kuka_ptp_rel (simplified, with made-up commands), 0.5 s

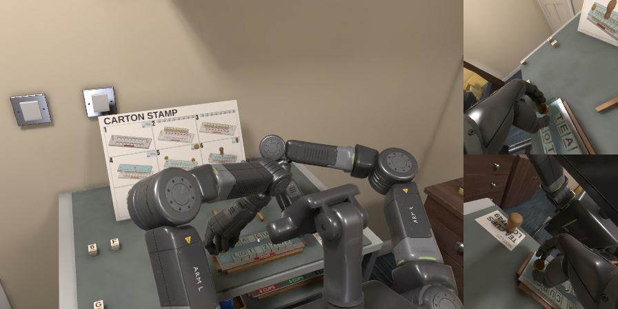R joints 136 24 -102 85 145 -115 -123, 448 -123 57, -2 0 -100, -99 -15 2, 27, tips 14 26 124, 23 69 126, 6 68 125, -10 40 66, -21 39 60. L joints 158 6 -118 98 128 -107 162, 448 81 59, 0 1 -100, 3 -100 -1, 28, tips 15 -25 124, 24 -68 125, 7 -68 126, -10 -40 66, -21 -39 59. Torso joints 93. Base. Camera -158 330 723, 78 -34 -52, -38 -93 4

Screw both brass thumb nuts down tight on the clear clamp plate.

R: PTP_REL {A1 1.78, A2 3.31, A3 -2.57, A4 0.79, A5 4.16, A6 6.82, A7 10.16}
R: GRIP(19.3)
R: SET_thumb({thumb_x 0.0, thumb_y -0.6, thumb_z 0.1})
R: SET_index({index_x 0.1, index_y -8.1, index_z 0.1})
R: SET_middle({middle_x -1.0, middle_y -1.5, middle_z 0.2})
L: PTP_REL {A1 0.62, A2 2.72, A3 3.21, A4 5.99, A5 -7.56, A6 2.44, A7 -9.50}
L: GRIP(4.8)
L: SET_thumb({thumb_x 0.2, thumb_y -7.8, thumb_z -1.8})
L: SET_index({index_x -0.3, index_y 5.6, index_z -1.2})
L: SET_middle({middle_x -0.1, middle_y 5.0, middle_z -1.4})
L: SET_ring({ring_x 0.0, ring_y 0.0, ring_z -1.1})
